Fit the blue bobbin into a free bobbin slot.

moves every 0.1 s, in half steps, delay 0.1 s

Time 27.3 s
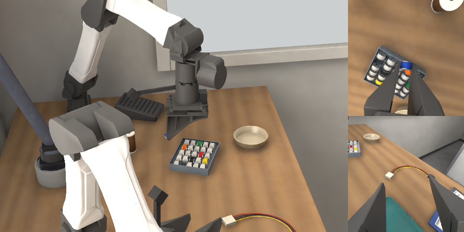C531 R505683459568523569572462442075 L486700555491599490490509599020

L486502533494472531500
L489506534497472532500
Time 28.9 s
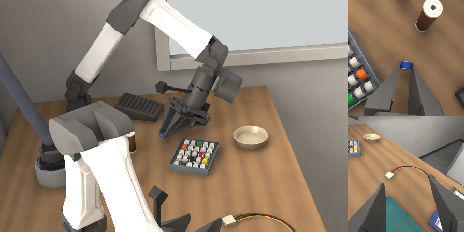C531 R505683459568523569572462442075 L481711568451582470447500585020

L499518498
L500508500498500501511
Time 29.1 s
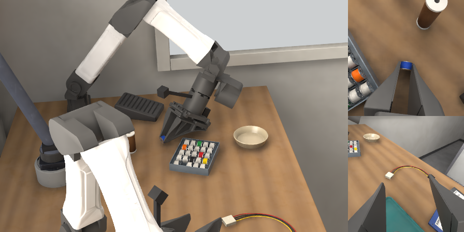C531 R505683459568523569572462442075 L481713568451582470447499585020

hold
hold
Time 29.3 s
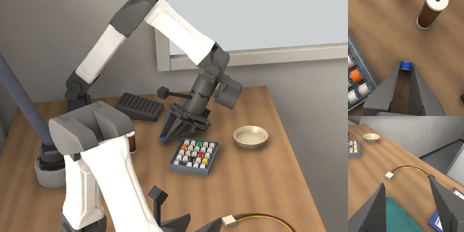C531 R505683459568523569572462442075 L481713568451581470447499585031

hold
hold
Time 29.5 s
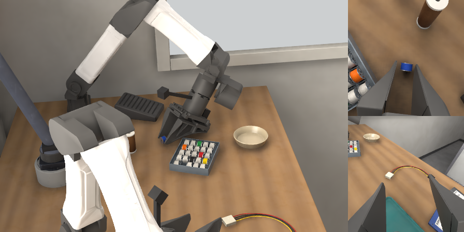C531 R505683459568523569572462442075 L481713568451581470447499584031

hold
L499474498496512491500
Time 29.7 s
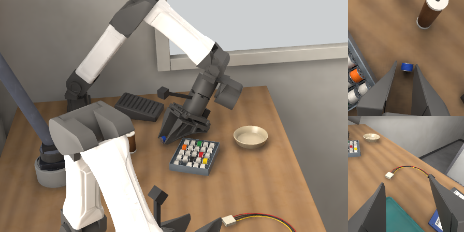C531 R505683459568523569572462442075 L481713568451581470447499584031

L500450500494526483500
L501450502494536476500
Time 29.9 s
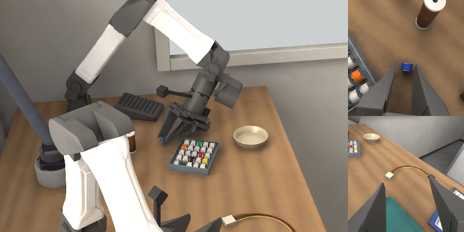C531 R505683459568523569572462442075 L481709568453583471453503588031

L499468503496538476500
L499482503496538476500
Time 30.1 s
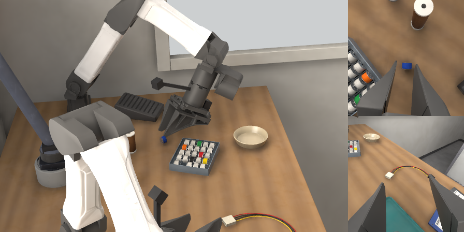C531 R505683459568523569572462442075 L481706568456586475464508593031

L499488503495538474500
L501490502495538474500
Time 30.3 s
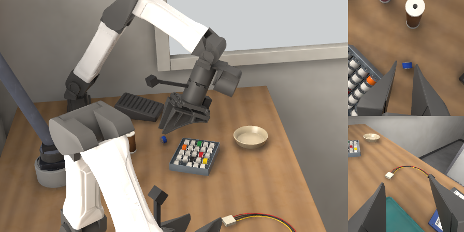C531 R505683459568523569572462442075 L481705568460589479476512596031

L501490502495538474500
L502490504496538476500
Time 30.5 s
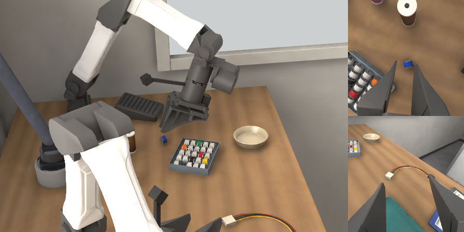C531 R505683459568523569572462442075 L481704568465592482489515598031

L502492504496538476500
L502492504495538474500
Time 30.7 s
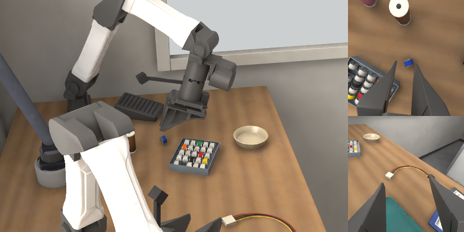C531 R505683459568523569572462442075 L481703569470594484502517599031

L502492504495538474500
L501496502495538474500
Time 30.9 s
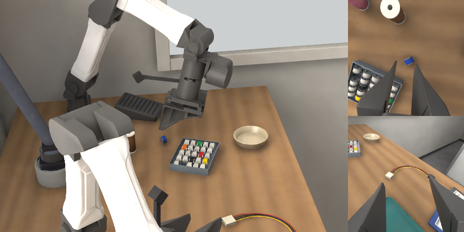C531 R505683459568523569572462442075 L481702569476596486515518597031

L503500501495538474500
L503502501495538474500
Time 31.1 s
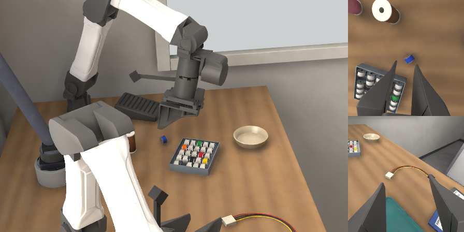C531 R505683459568523569572462442075 L481702569484598487532518593031

L501502502496538476500
L501504502496538476500
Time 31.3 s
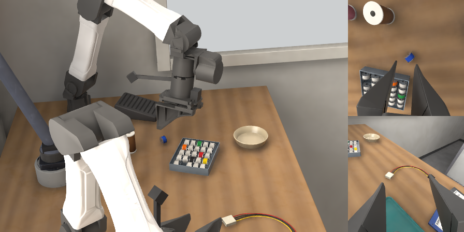C531 R505683459568523569572462442075 L481703569489598487541517590031

L501504502496538476500
L501504502495538474500
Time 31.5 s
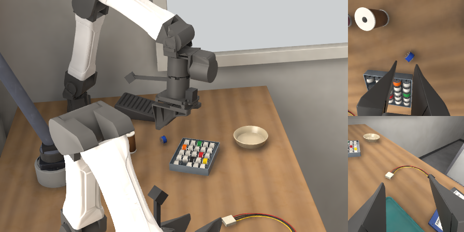C531 R505683459568523569572462442075 L481703569496599486555514582031

L501502502495538474500
L501502502495538474500
